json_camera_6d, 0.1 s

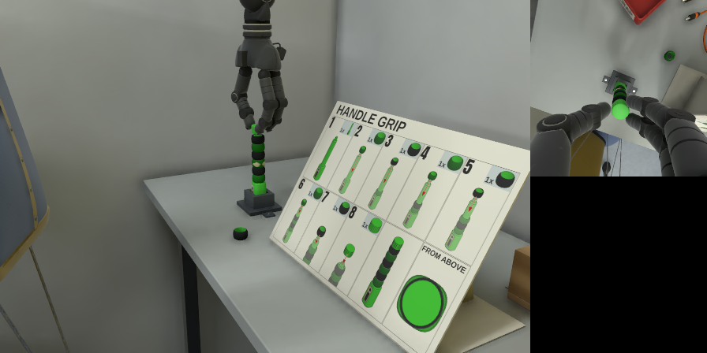R -17 -120 1072, -1 95 32, 70 23 -68, 22, tips 0 -23 176, 15 20 178, -15 22 178. Camera 431, 0 -95 -32
{"arm": {"position": [-0.017, -0.120, 1.072], "rotation": [0.718, -0.218, 0.661, 0.696, 0.232, -0.680], "gripper": 0.022, "thumb": [0.000, -0.023, 0.176], "index": [0.015, 0.020, 0.178], "middle": [-0.015, 0.022, 0.178]}}

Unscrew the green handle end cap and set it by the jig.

{"arm": {"position": [-0.016, -0.120, 1.073], "rotation": [0.953, -0.098, 0.286, 0.303, 0.304, -0.903], "gripper": 0.031, "thumb": [0.000, -0.027, 0.176], "index": [0.015, 0.026, 0.178], "middle": [-0.015, 0.026, 0.178]}}
